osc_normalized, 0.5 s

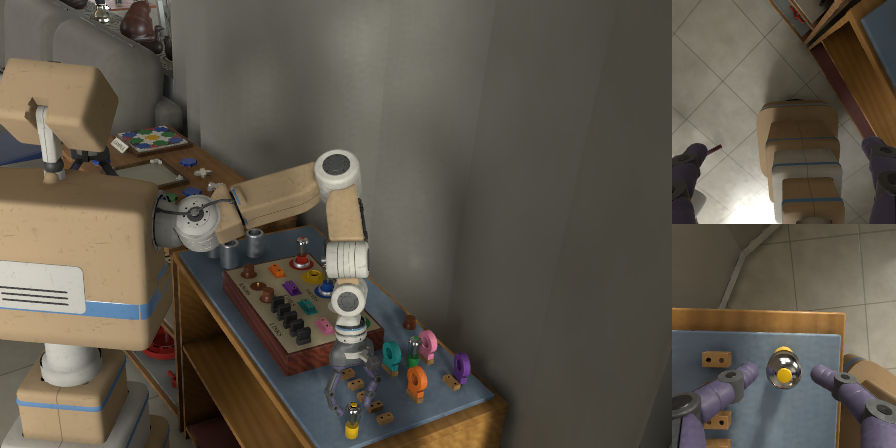R -112 -616 90, -17 -11 -98, -53 85 0, 44, tips 0 -30 146, 0 30 147. L 404 69 255, 0 0 -100, 0 -100 0, 126, tips 0 75 146, 0 -74 147. Base. Camera -1255 -582 1079, 89 2 -46, 5 -100 6

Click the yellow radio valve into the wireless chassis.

[-0.003, 0.002, -0.091, 0.000, 0.000, 0.000, 0.58, 0.000, 0.054, 0.000, 0.000, -0.049, 0.000, 0.000, 0.000, 0.000, 0.000, 0.000, 0.000, -1.00, 0.000, 0.000, 0.000, 0.000, 0.000, 0.000, 0.000, 0.000, 0.000]
